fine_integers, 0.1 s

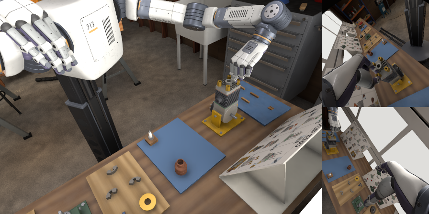R 292 -344 495, 0 0 -100, 100 0 0, 96, tips 15 -12 123, 21 106 124, 4 106 125, -13 107 122, -28 104 102. L 616 86 219, 0 0 -100, 58 82 0, 2, tips 15 -34 124, 17 -58 126, 6 -45 63, -10 -42 56, -22 -41 51. Base. Camera 659 -577 668, -37 65 -67, 91 41 -10
29226,-34441,49453,22216,22190,7,9600,1495,-1204,12306,2112,10565,12424,395,10632,12532,-1254,10668,12163,-2813,10436,10223,61635,8624,21863,-9473,-29907,19,219,1471,-3409,12399,1650,-5778,12592,629,-4479,6307,-1023,-4217,5625,-2167,-4135,5113,0,0,0

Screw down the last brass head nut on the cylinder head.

29229,-34432,49451,22216,22192,11,9600,1492,-1200,12307,2112,10562,12425,393,10631,12533,-1256,10666,12164,-2814,10434,10224,61782,8808,22163,-6038,-30851,-69,0,1471,-3309,12399,1750,-5778,12592,628,-4484,6304,-1023,-4117,5625,-2126,-4134,5100,0,-2,-2
